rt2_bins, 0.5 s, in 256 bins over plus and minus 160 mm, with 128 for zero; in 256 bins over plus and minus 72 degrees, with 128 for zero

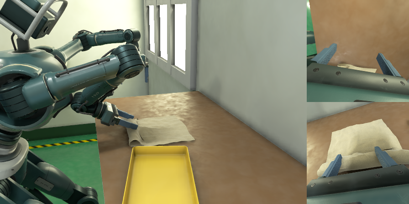R 378 4 846, 89 2 -46, 1 -100 0, 88. L 427 293 937, 0 0 -100, 100 0 0, 110. Base. Camera 259 -1034 1266, 18 93 -31, 98 -20 -2

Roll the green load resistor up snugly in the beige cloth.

0 156 128 116 128 128 128 51 128 128 128 128 128 128 0 128 128 128
